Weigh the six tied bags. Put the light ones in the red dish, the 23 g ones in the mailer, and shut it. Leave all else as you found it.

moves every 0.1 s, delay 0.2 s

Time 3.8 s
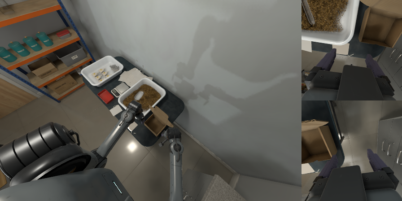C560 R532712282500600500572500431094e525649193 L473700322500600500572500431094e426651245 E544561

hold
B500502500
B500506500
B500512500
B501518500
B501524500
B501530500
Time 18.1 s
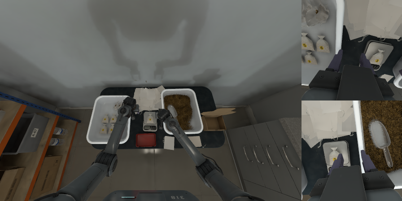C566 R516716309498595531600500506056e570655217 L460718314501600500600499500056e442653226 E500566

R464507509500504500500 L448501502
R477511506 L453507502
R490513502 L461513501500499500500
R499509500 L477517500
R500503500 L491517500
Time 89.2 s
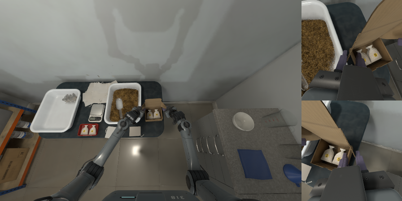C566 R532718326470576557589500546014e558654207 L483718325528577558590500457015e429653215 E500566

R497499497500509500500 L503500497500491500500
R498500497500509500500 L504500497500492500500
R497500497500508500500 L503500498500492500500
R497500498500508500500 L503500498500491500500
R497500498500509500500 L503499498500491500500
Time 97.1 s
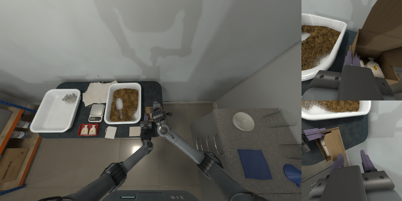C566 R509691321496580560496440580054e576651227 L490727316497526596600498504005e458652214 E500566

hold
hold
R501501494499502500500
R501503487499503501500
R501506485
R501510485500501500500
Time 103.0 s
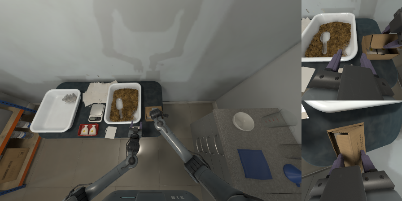C566 R509721316499594534497466594054e559652224 L472712293497552585598517493060e419650190 E500566

R500510495
R500510495
R500510495
R500508495
R500505496
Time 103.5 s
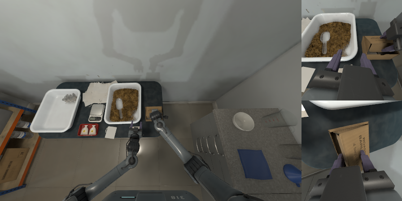C566 R511725314499594534499466594054e558651222 L473710294499553585598517491060e418649191 E500566

hold
hold
hold
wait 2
R500497494
R500493489e503502491
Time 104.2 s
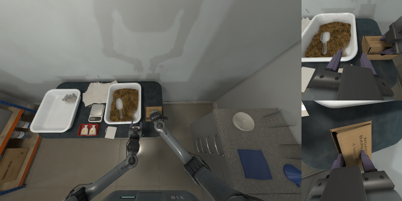C566 R509727313499594534497466594054e558652222 L472712293497552585598517493060e419650190 E500566

R500492485e505502488
R500494484
R501501486
R501509489
R500514491
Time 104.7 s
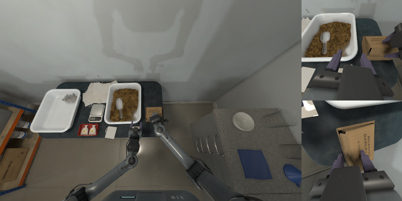C566 R509724307498594534497466594054e561653217 L472712293497553585598517493060e419650190 E500566

R500516494
R500515497
R500513498
R500511499
R500509499
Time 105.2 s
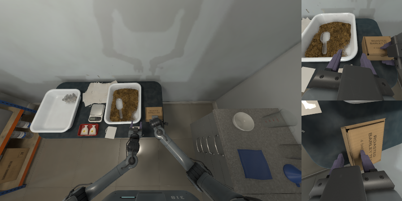C566 R509732303499594534497466594053e561654215 L472712293497552585598517493060e419650190 E500566

R500505500
hold
hold
R500494498
R500486496
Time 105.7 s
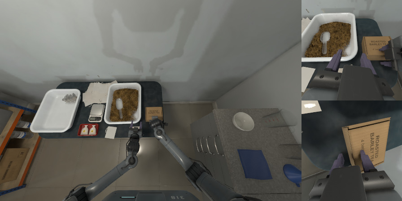C566 R511734303499594534499466594053e560652214 L473711294499553585598517491060e418649191 E500566

R502477493
R506471490500500500517
R515470486
R524471483
R527474482
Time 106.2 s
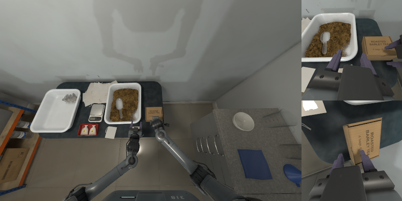C566 R512722298498594534497466594053e568654211 L471712293497553585598517493060e419650190 E500566

R525479485
R519485489e516497487
R513490493e510498491
R507495496e505499496
Re501500500
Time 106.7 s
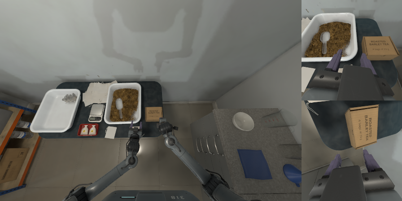C566 R525711291499594534499466594070e578651201 L473711294499553585598517491060e418649191 E500566

hold
hold
hold
hold
hold
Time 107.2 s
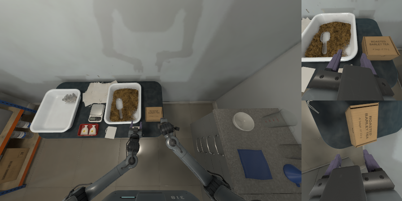C566 R525711291499594534497466594070e580653202 L472712293497553585598517493060e419650190 E500566

hold
hold
hold
hold
hold
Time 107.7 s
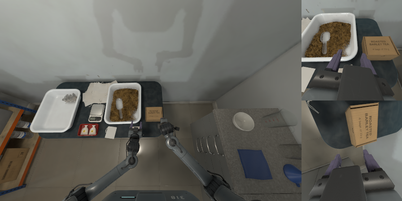C566 R525711291499594534497466594070e580653202 L472712293497553585598517493060e419650190 E500566

done
